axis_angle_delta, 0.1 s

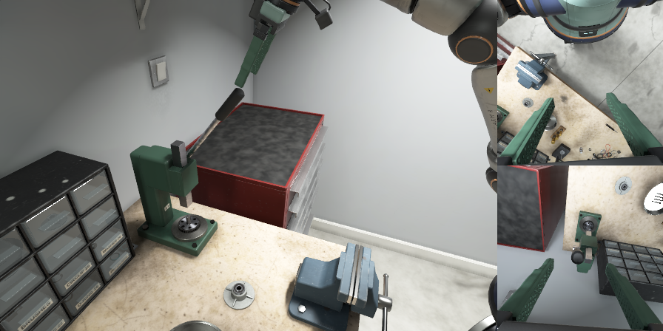R 434 -585 484, 31 -29 -91, 65 76 -2, 80. L 281 -44 540, 0 0 -100, 0 100 0, 80. Camera 661 -29 643, -32 -78 -53, -93 38 0

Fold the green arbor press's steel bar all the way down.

right position: 0.9 -1.0 -1.6; rotation: -0.23 -0.54 -0.81 4.9
left position: 0.0 0.0 0.0
